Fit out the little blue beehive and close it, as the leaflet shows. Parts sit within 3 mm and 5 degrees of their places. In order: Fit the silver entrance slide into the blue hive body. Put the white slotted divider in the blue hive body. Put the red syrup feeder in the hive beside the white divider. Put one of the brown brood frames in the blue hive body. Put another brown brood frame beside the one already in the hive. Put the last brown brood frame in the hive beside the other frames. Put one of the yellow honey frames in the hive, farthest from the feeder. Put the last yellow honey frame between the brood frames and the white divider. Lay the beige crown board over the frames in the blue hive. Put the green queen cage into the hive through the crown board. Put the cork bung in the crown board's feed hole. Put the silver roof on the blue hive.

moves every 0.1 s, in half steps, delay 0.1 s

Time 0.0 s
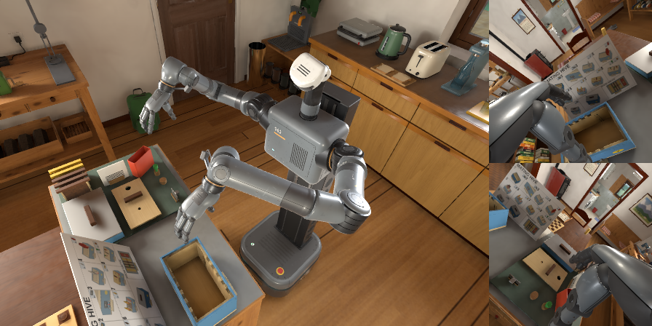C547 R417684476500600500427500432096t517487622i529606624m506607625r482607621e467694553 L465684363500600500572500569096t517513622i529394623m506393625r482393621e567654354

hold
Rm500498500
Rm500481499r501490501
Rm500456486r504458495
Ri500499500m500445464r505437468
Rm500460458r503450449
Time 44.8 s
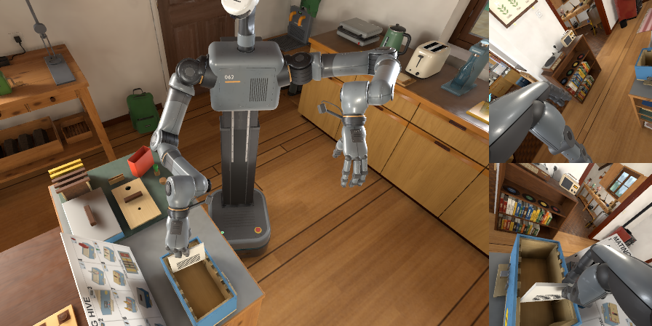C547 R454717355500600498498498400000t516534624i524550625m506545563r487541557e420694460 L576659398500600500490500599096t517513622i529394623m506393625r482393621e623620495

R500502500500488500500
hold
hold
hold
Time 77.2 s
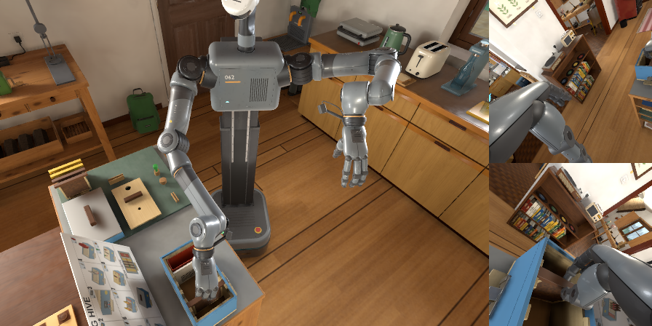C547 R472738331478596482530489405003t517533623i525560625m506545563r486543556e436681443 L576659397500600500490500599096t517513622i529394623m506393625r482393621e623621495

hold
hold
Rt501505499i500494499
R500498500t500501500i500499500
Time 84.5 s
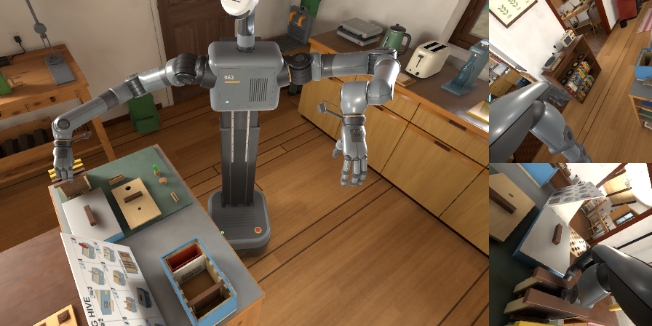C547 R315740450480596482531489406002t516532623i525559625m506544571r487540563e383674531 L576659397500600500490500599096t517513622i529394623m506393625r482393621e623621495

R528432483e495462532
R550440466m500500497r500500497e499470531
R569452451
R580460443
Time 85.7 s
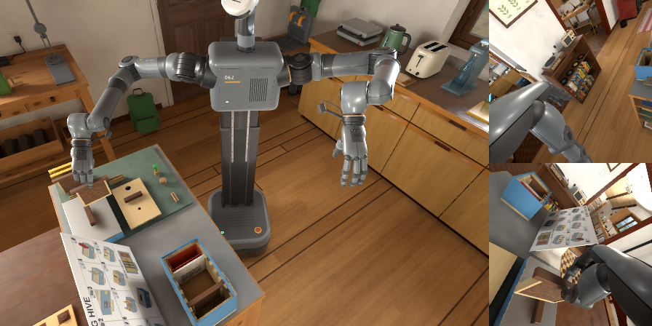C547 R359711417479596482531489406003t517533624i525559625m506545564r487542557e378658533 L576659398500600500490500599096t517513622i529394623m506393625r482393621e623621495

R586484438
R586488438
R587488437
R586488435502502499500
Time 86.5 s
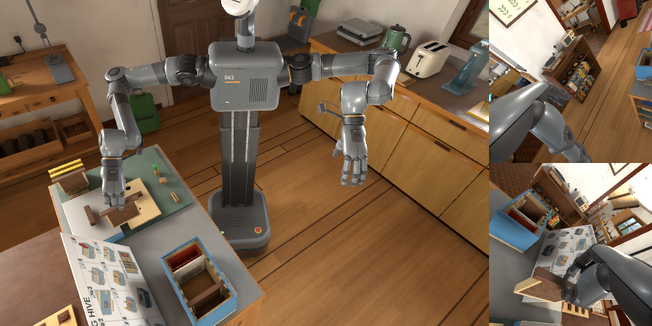C547 R395705390479596483530490405003t517533624i525559625m506545564r487542557e374658508 L576659397500600500490500599096t517513622i529394623m506393625r482393621e623621495

R585488436
R586490435
R588490434
R589492435
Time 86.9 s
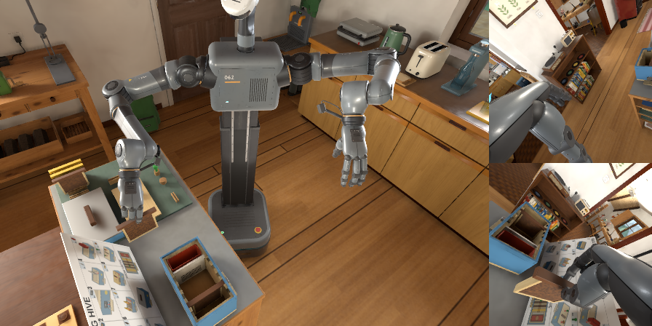C547 R414703376480596483530489405003t517533624i525559625m506545564r487542557e377663488 L576659398500600500490500599096t517513622i529394623m506393625r482393621e623621495

R589496435497500500500
R589500435
R590502437
R589502438
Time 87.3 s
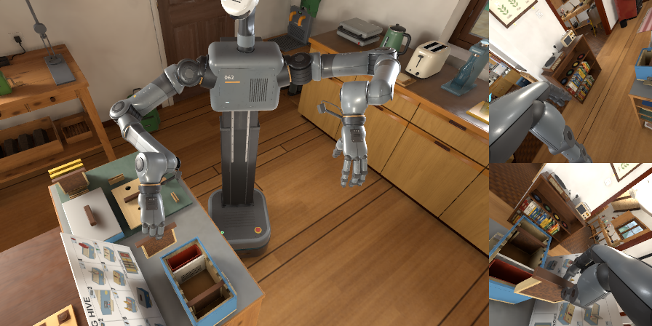C547 R436703360480596482530489405003t517533624i525559625m506545564r487542557e393673464 L576659398500600500490500599096t517513622i529394623m506393625r482393621e623621495

R589502435
R586502435
R584504439
R573512448
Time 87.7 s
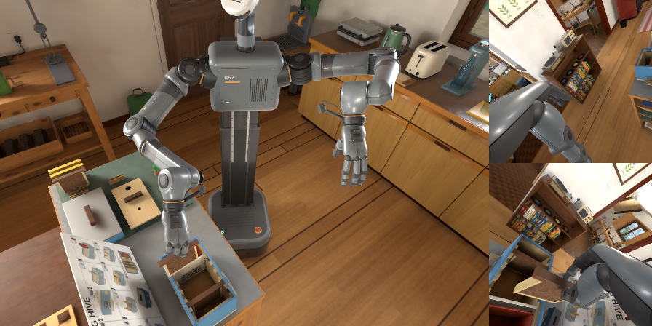C547 R454703347480596482530489405003t517533624i525559625m506545564r487542557e406675452 L576659397500600500490500599096t517513622i529394623m506393625r482393621e623621495

R556518458
R530522477
R508520491
R499512498
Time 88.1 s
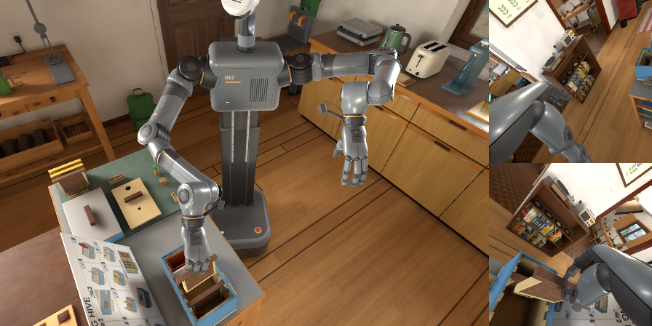C547 R467708338479596482530489405003t517533624i525559625m506545564r487542557e420675444 L576659397500600500490500599096t517513622i529394623m506393625r482393621e623621495

hold
hold
hold
R502508499500502500500
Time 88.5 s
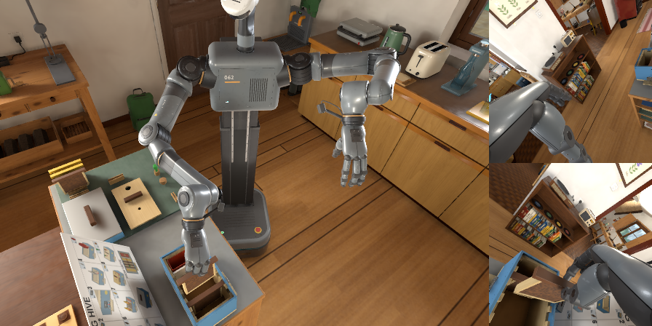C547 R467709338480596482530488405003t517533624i525559625m506545564r487542557e420675444 L576659398500600500490500599096t517513622i529394623m506393625r482393621e623621495

R503520500500504503500
R501538502497504500500
R500556500493502498500
R498566501492500496500
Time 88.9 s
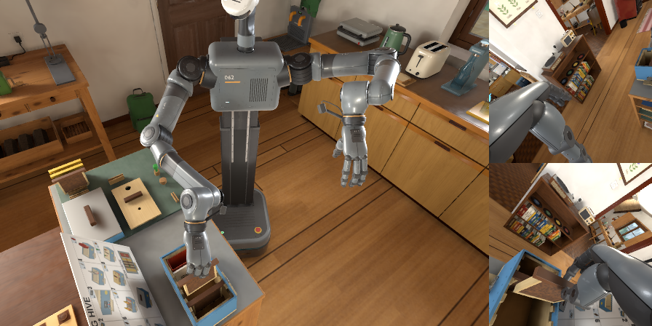C547 R467713338479596481528488405003t517533624i525559625m506545564r487542557e421677445 L576659398500600500490500599096t517513622i529394623m506393625r482393621e623621495

R498566501491500495500
R498556501492500493500
R500544500493500495500
R500528500495500497500e501508507
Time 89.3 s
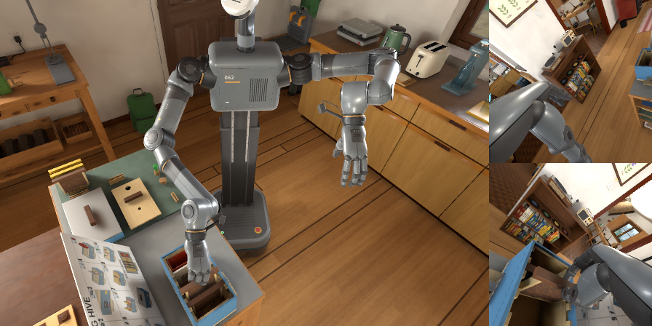C547 R467728338483595475528481406003t517533624i525559625m506545564r487542557e422685450 L576659397500600500490500599096t517513622i529394623m506393625r482393621e623621495

R500518500496500498500
hold
hold
hold
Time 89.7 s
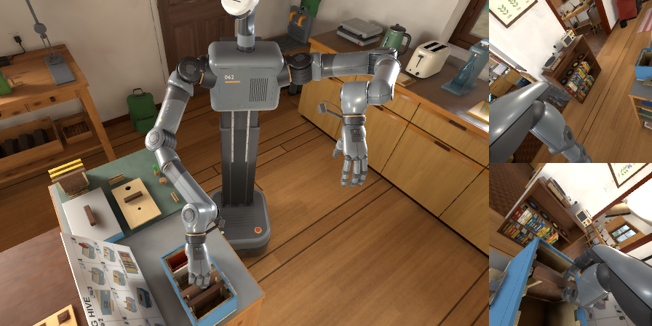C547 R467732337484595473527478406003t517533624i525559625m506545564r487542557e422685450 L576659398500600500490500599096t517513622i529394623m506393625r482393621e623621495

hold
R501500502
R501504502502500499500
R501508502
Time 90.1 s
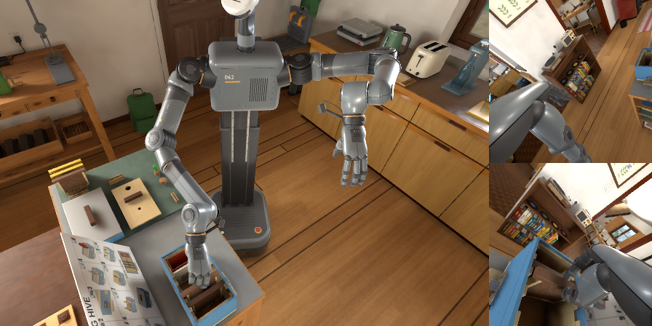C547 R467732337484595473527478406003t517533624i525559625m506545564r487542557e422685450 L576659398500600500490500599096t517513622i529394623m506393625r482393621e623621495

R502510499
R500510500t501509497i499492498r500501500
R500510500
R500510500
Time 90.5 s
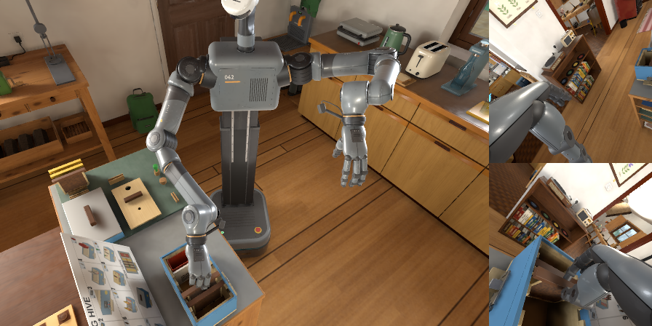C547 R467734337485595474527479406002t516533623i525560625m506545564r486543556e423686450 L576659398500600500490500599096t517513622i529394623m506393625r482393621e623621495

R498510501
R497506505
R497504505504500502500
R499506498513500507500
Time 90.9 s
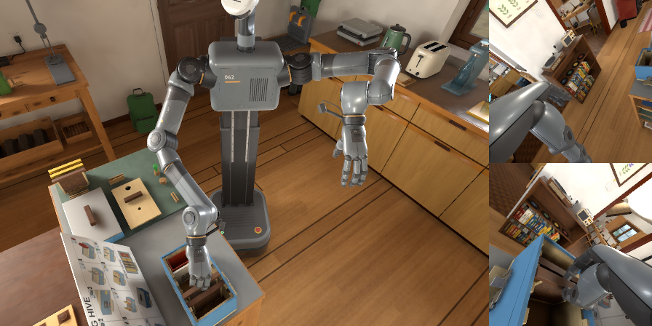C547 R467736338484595474527479406002t516534623i525560625m506545564r486543556e423686451 L576659398500600500490500599096t517513622i529394623m506393625r482393621e623621495

R502504493518500514500
R502506496513500510500
R502508499
R500508500
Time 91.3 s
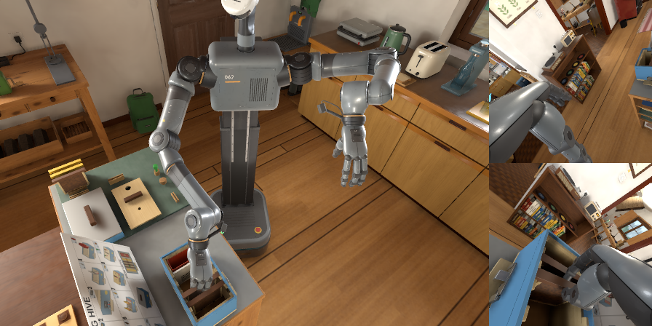C547 R467737338478596483529490405002t516533623i525559625m506545564r486543556e427683447 L576659398500600500490500599096t517513622i529394623m506393625r482393621e623621495

hold
hold
hold
R500498500t502507498i499493497
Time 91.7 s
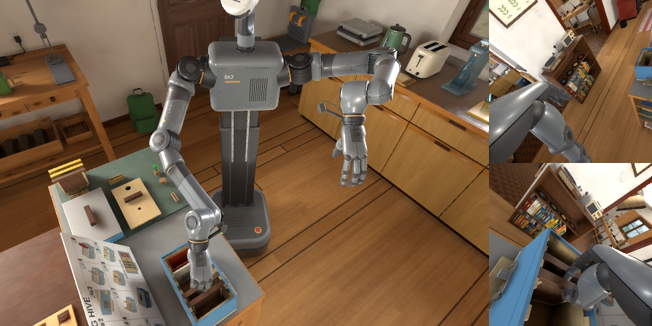C547 R467738338478596483529490405002t516533623i525559625m506545564r486543556e427684447 L576659398500600500490500599096t517513622i529394623m506393625r482393621e623621495

Rt501503499i500497499
Rt500499500i500501500
R500496500t500499500
R500496500t500499500i500502500
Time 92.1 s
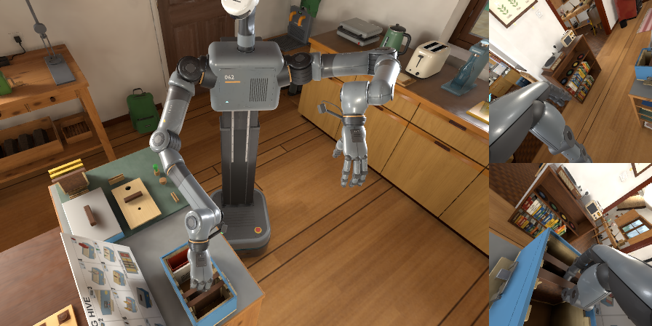C547 R467738338478596483529490405004t516531623i525560625m506545564r486543556e427683447 L576659398500600500490500599096t517513622i529394623m506393625r482393621e623621495

R500494500t500498500i500502500
R500484500t500497500i500503500
R497468502i500504500m500500501r500500501
R486452511502502496500t501500500i500503500m500499505r500499504
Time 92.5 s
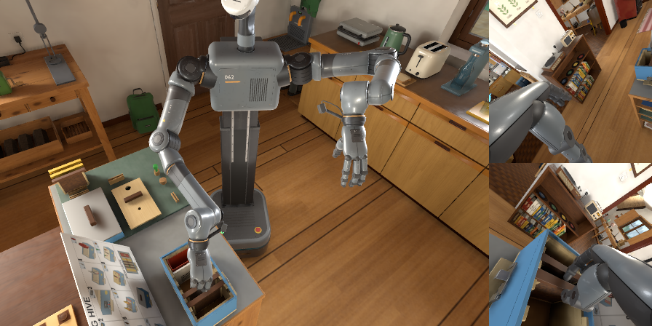C547 R467736338478596483528490405007t516530623i525562625m506545564r486543556e427683447 L576659398500600500490500599096t517513622i529394623m506393625r482393621e623621495

R470448523505506493500t501500500i500501499m500500506r500497506
R445462540509510488500m500500506r500498507
R422480553512514483500i500499500m500500506r500499505e421496542
R410492560514516479500r500500504
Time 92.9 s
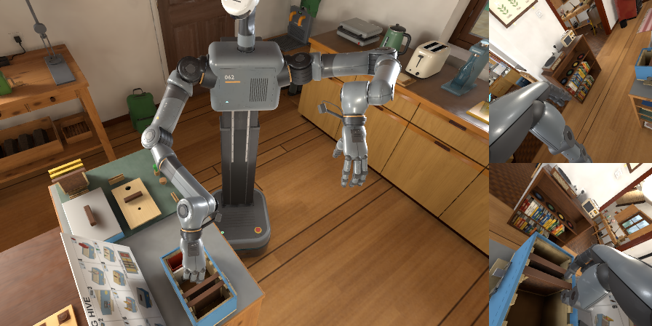C547 R461726343483598487524492403009t516529623i525565625m506544570r487540563e417682450 L576659398500600500490500599096t517513622i529394623m506393625r482393621e623621495

R407496563516516478500m500500503
R408498564517516479500
R408498564517516479500
R409498566516516478500
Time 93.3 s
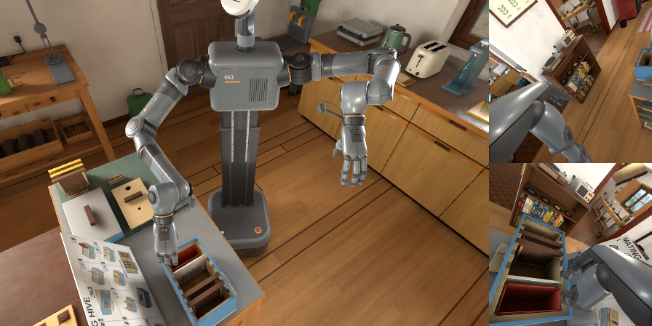C547 R441725357497600499511499401008t516529623i525564625m506544574r487540566e400681463 L576659398500600500490500599096t517513622i529394623m506393625r482393621e623621495

R408498564514516479500
R408498564512514483500
R409500566510510487500
R409502569
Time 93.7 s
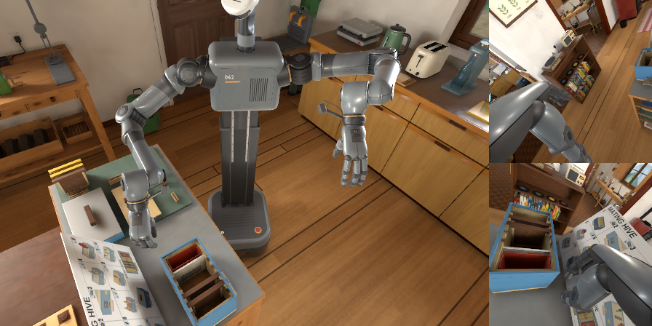C547 R422724371513599508500508400008t516529623i525564625m506544574r487540566e387677478 L576659398500600500490500599096t517513622i529394623m506393625r482393621e623621495

R412504566
R414504565
R414504565
R412504566
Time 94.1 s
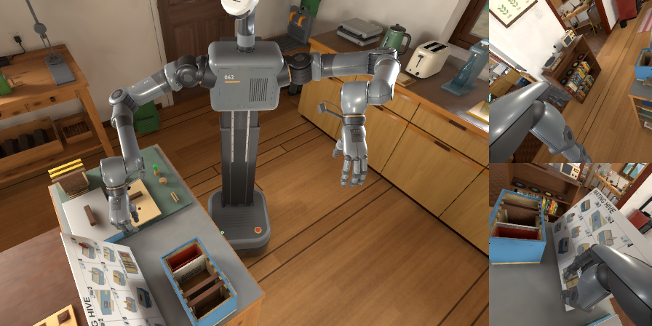C547 R402725386516598509498510401008t516529623i525564625m506544574r487540566e379670495 L576659398500600500490500599096t517513622i529394623m506393625r482393621e623621495

R413504568
R415504567
R414504565
R414504565
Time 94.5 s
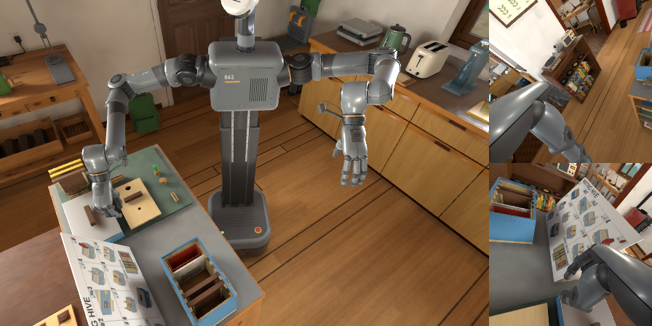C547 R380726403516598510498510401008t516529623i525564625m506544574r487540566e375663513 L576659398500600500490500599096t517513622i529394623m506393625r482393621e623621495

R414504565
R412504566500498500500
R414506565497496502500
R415508567493492511500
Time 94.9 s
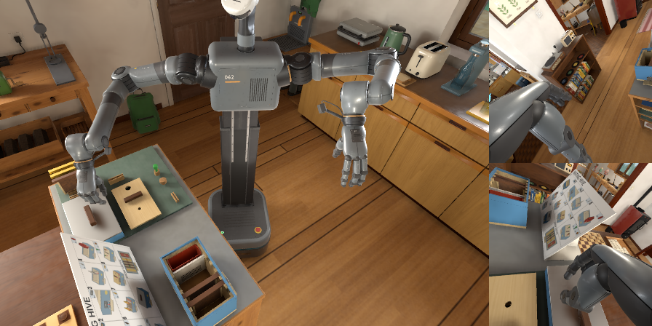C547 R361727418516598509499509400008t516529623i525564625m506544574r487540566e376663523 L576659398500600500490500599096t517513622i529394623m506393625r482393621e623621495

R417508565490488516500
R415510567489484519500e512506539
R415510567488482520500e513508533
R413510568486482521500e515516529
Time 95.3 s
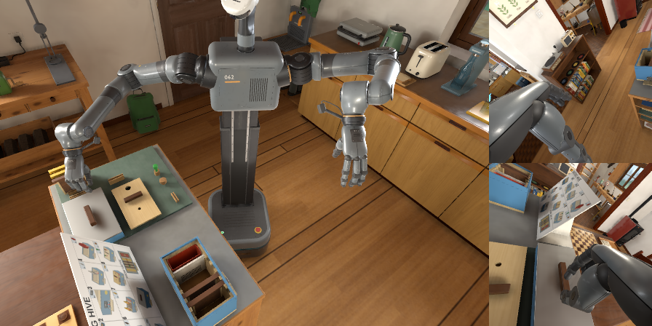C547 R344728431505600503507503400008t516529623i525564625m506544574r487540566e379665530 L576659398500600500490500599096t517513622i529394623m506393625r482393621e623621495

R415512567486482521500e516522520
R415512567486482521500e515522513
R417512565486484521500e510520503
R423516560488484520500e505518493
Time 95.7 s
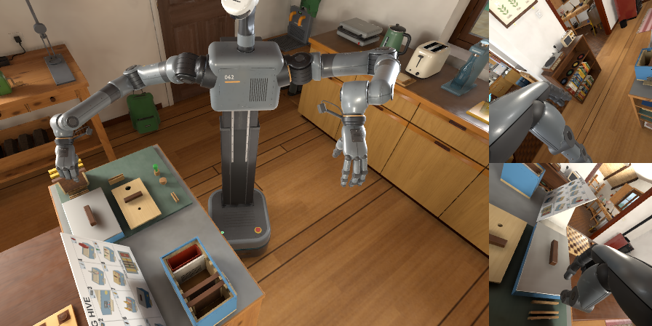C547 R322731448488599490522493403008t516529623i525564625m506544574r487540566e382670535 L576659398500600500490500599096t517513622i529394623m506393625r482393621e623621495

R434520549488486517500
R459520532493492511500
R483520514498496507500
R494510502
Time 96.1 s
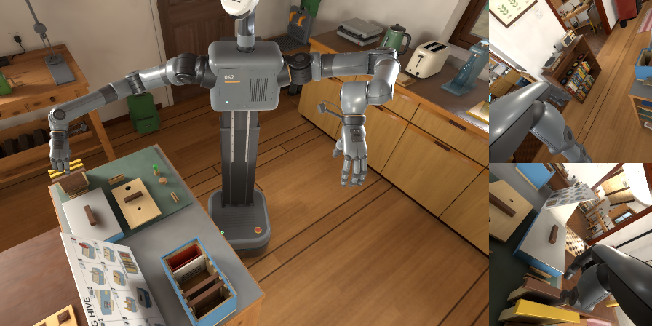C547 R311735456481597482530489405008t516529623i525564625m506544574r487540566e383673533 L576659398500600500490500599096t517513622i529394623m506393625r482393621e623621495

hold
hold
R501500502
R500502500
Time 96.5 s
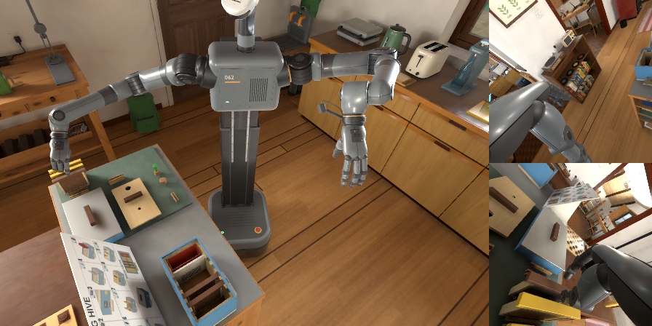C547 R310736457479596482531489406008t516529623i525564625m506544574r487540566e383674532 L576659398500600500490500599096t517513622i529394623m506393625r482393621e623621495

R500506500502500499500
R500508497
R500510497
R500510497
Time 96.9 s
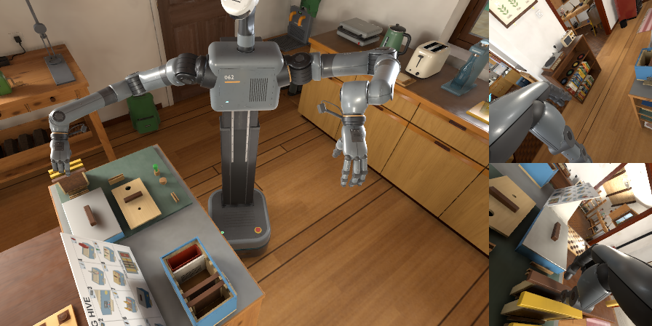C547 R310738456480596483531490406008t516529623i525564625m506544574r487540566e383674531 L576659398500600500490500599096t517513622i529394623m506393625r482393621e623621495

R500510500
R500510500502502499500
R498512501
R498510501500500500500
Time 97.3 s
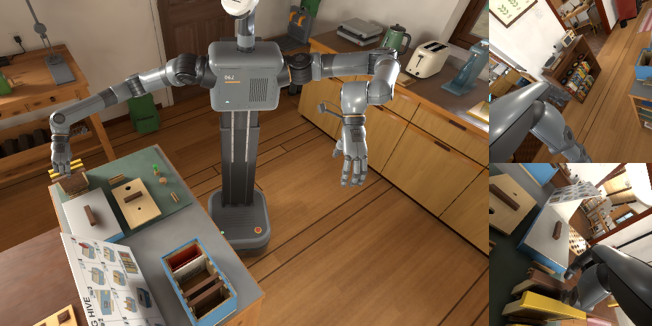C547 R310740456480597483531490405008t516529623i525564625m506544574r487540566e383675530 L576659398500600500490500599096t517513622i529394623m506393625r482393621e623621495

R500510503
hold
hold
hold
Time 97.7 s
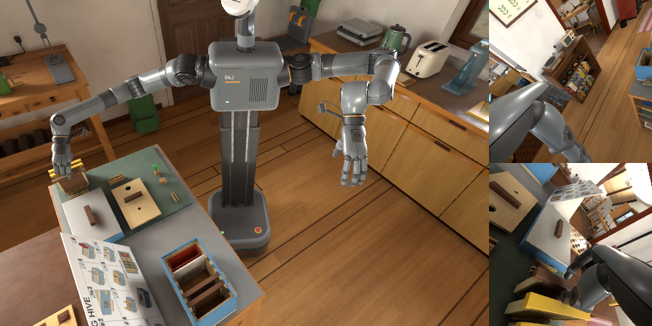C547 R310742457480597483531490405008t516529623i525564625m506544574r487540566e383676529 L576659398500600500490500599096t517513622i529394623m506393625r482393621e623621495

Rt500502501i499496500
Rt500504501i499495500
Rt500504500i499494500
Rt500506500i499494500
Rt501504499i500496499
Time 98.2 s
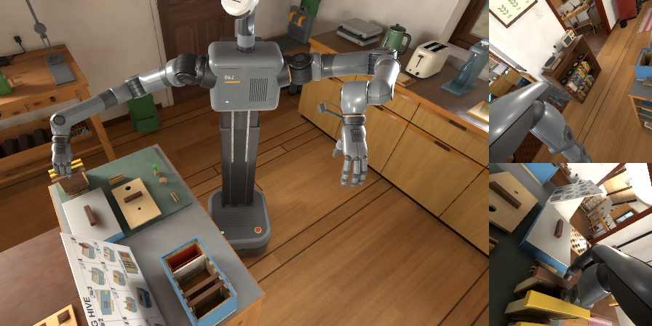C547 R310742457480597483531490405004t516531624i525560626m506544574r487540566e383676529 L576659398500600500490500599096t517513622i529394623m506393625r482393621e623621495

Rt501508498i499493497m500500498r500500498
R500496500t501509497i499491496m500500497r500500497
R500482500t501511497i499489496m500500497
R503464498t502510497m500500497r500500497
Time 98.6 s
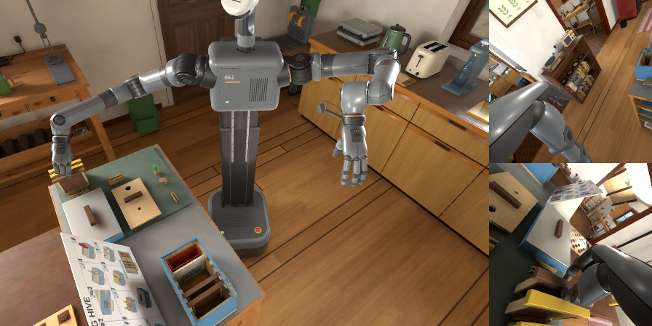C547 R310741457480597483531490405002t516533624i525559625m506544572r487540564e383675530 L576659398500600500490500599096t517513622i529394623m506393625r482393621e623621495

R514444492m500500497r500500497
R529434482m500500497r500500497e499472534
R553440464e500472536
R572454449m500500497r500500497
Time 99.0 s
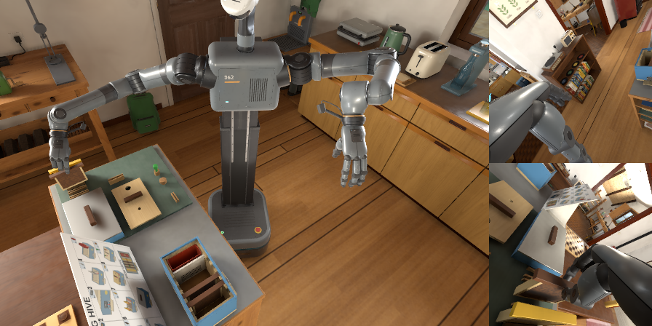C547 R313731455480596483531490405002t516533624i525559625m506544569r487540561e383671535 L576659398500600500490500599096t517513622i529394623m506393625r482393621e623621495

R581462444
R584462442
R584464439m500500497r500501498
R583464440
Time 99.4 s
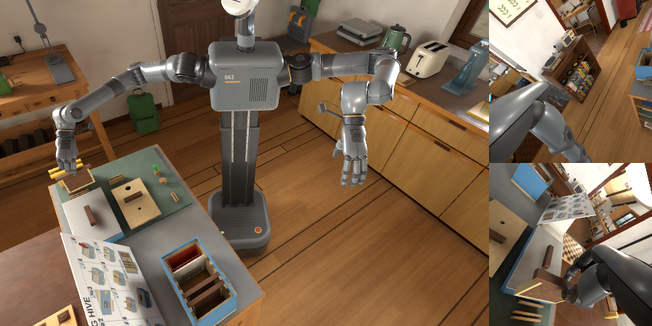C547 R332720441479596483530490405002t516533624i525559625m506544566r487541558e384666541 L576659398500600500490500599096t517513622i529394623m506393625r482393621e623621495

R584464442e490478497
R586464441t503510498m500501499r500502499
R584468439
R586474438
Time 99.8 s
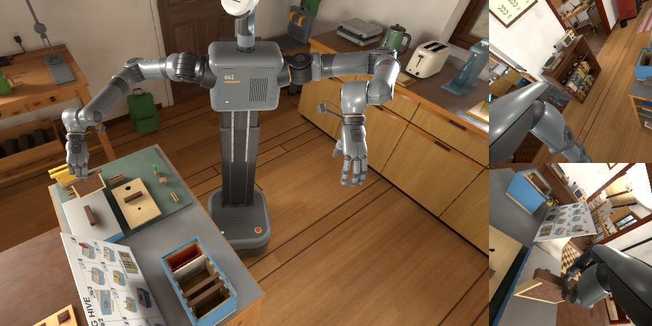C547 R350712427479596483531490405002t516533624i525559625m506545563r486543556e381662539 L576659398500600500490500599096t517513622i529394623m506393625r482393621e623621495

R586484438499500498500
R587492437
R585496436
R587498437
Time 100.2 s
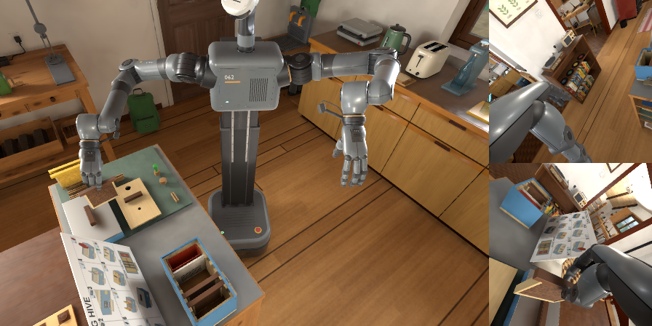C547 R370709413480596483531489405003t516533624i525559625m506545563r486543556e378662530 L576659398500600500490500599096t517513622i529394623m506393625r482393621e623621495

R586498438
R587496437
R587496437
R585496436
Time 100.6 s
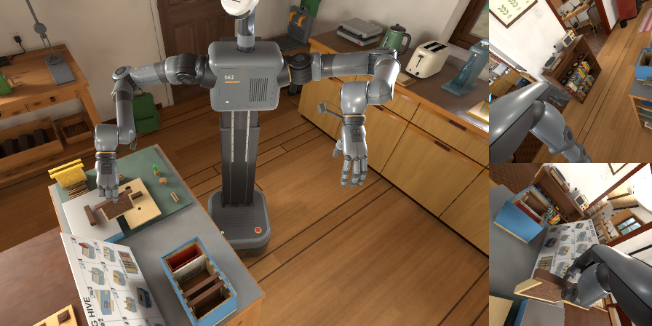C547 R389709398480596483531489405003t516533624i525559625m506545563r486543556e375664515 L576659398500600500490500599096t517513622i529394623m506393625r482393621e623621495

R585496436
R585498436
R586498438
R587494437
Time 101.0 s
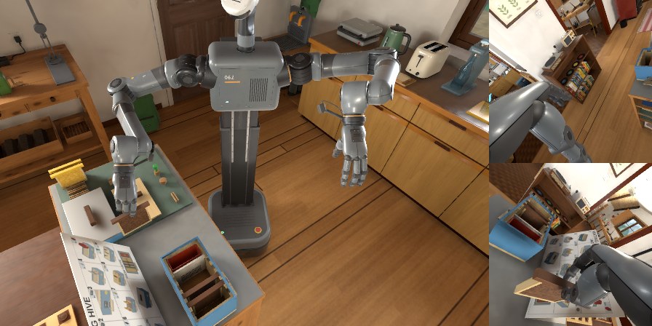C547 R408708384480596482531489405003t516533624i525559625m506545563r486543556e378668496 L576659398500600500490500599096t517513622i529394623m506393625r482393621e623621495

R587492437
R589492435
R589492435
R587490436
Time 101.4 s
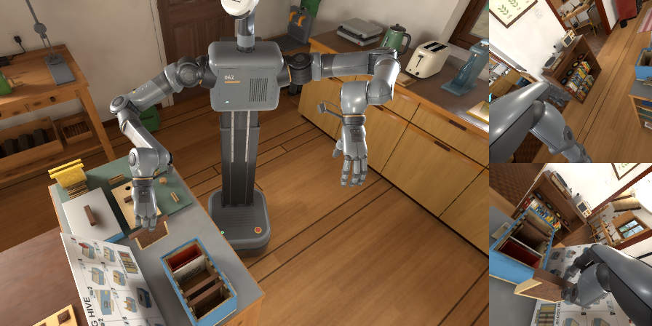C547 R428707369480596483531489405003t516533624i525559625m506545563r486543556e387676476 L576659398500600500490500599096t517513622i529394623m506393625r482393621e623621495

R587490436
R587490437
R587490437
R584492439499502498500
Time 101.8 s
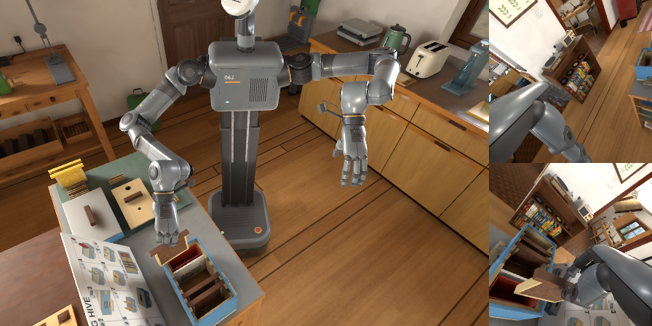C547 R445706357480596483531489405003t516533624i525559625m506545563r486543556e398678462 L576659398500600500490500599096t517513622i529394623m506393625r482393621e623621495

R572502449
R553510461
R528516478
R509518493
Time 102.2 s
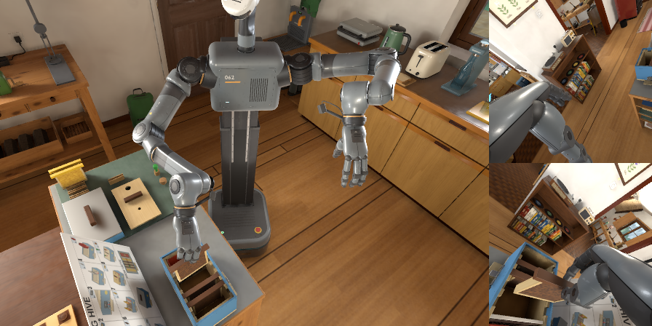C547 R461706345480597483530489405003t516533624i525559625m506545563r486543556e413678450 L576659397500600500490500599096t517513622i529394623m506393625r482393621e623621495

hold
hold
hold
R500500500
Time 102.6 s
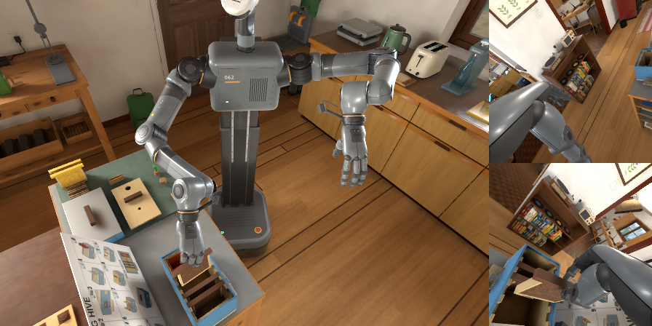C547 R462708344481596482530489405003t516533624i525559625m506545563r486543556e414679450 L576659398500600500490500599096t517513622i529394623m506393625r482393621e623621495

R500502500t504511497
R500510500501504502500
R503522500500506500500
R503540500498504497500
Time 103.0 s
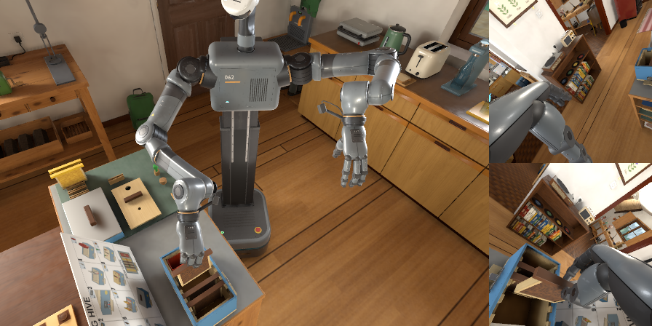C547 R462710344480596483528489405003t517533624i525559625m506545563r486543556e415680450 L576659398500600500490500599096t517513622i529394623m506393625r482393621e623621495

R501560502495504497500
R500568500491502495500
R500566500492500493500
R498554501492500493500
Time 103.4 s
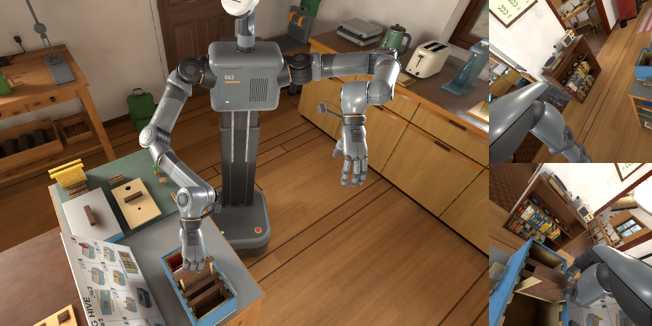C547 R463723344483596479526484405003t517533624i525559625m506545563r486543556e417686454 L576659398500600500490500599096t517513622i529394623m506393625r482393621e623621495

R498538501493500495500
R500526500495500497500
R500516500
hold
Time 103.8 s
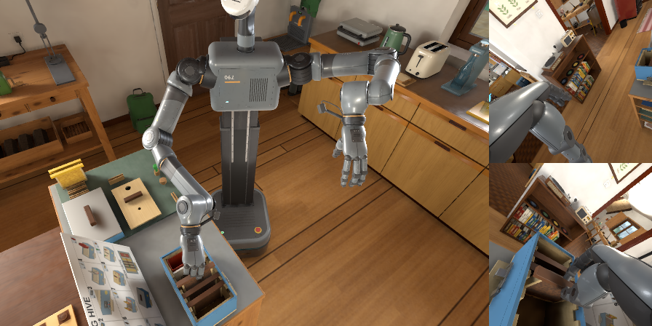C547 R463731344486596475525480405003t517533624i525559625m506545563r486543556e417689456 L576659398500600500490500599096t517513622i529394623m506393625r482393621e623621495

R500500500
hold
hold
R500500500500498500500
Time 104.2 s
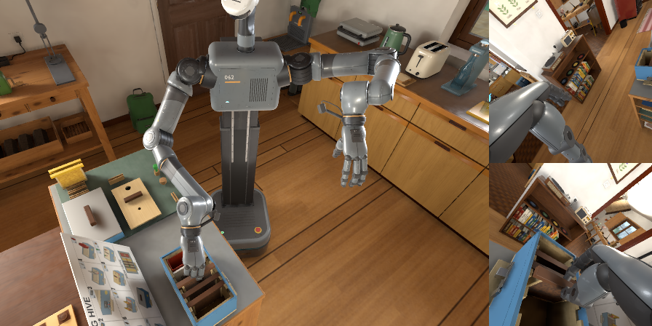C547 R463732344486596475525479406003t517533624i525559625m506545563r486543556e418689456 L576659398500600500490500599096t517513622i529394623m506393625r482393621e623621495

R501504502501492502500t502510497
R500508503502490503500
R500510500
R500510500501498502500
